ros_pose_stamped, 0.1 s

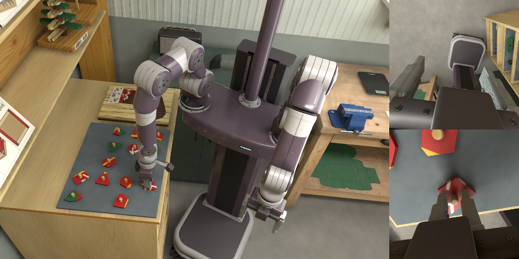R 327 -239 33, 0 0 -100, -93 -37 0, 25. L 394 208 235, 0 0 -100, 0 -100 0, 94. Base. Camera 950 193 1127, -64 -27 -72, -45 89 7
right_pose: {position: {x: 0.3268, y: -0.2388, z: 0.0334}, orientation: {x: -0.827, y: 0.562, z: -0.002, w: 0.001}}
right_gripper: {position: 0.0246}
left_pose: {position: {x: 0.3944, y: 0.2076, z: 0.2352}, orientation: {x: -1.000, y: 0.000, z: 0.001, w: 0.000}}
left_gripper: {position: 0.0940}
base: {forward: 0.0000, left: 0.0000, turn_left: 0.000}

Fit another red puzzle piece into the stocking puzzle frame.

right_pose: {position: {x: 0.3265, y: -0.2389, z: 0.0337}, orientation: {x: -0.827, y: 0.562, z: -0.002, w: 0.001}}
right_gripper: {position: 0.0000}
left_pose: {position: {x: 0.3945, y: 0.2078, z: 0.2350}, orientation: {x: -1.000, y: 0.000, z: 0.001, w: 0.000}}
base: {forward: -0.0001, left: -0.0001, turn_left: 0.001}
